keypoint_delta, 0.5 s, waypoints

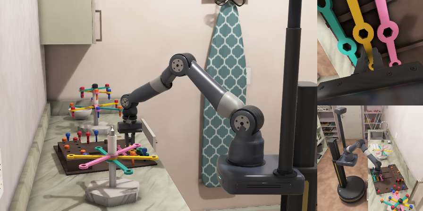R -136 598 2024, 0 100 0, -96 -1 -29, 15. Base. Camera 633, 0 19 98, 100 0 0

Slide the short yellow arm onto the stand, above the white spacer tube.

R483466500485500496513500504 B500500500
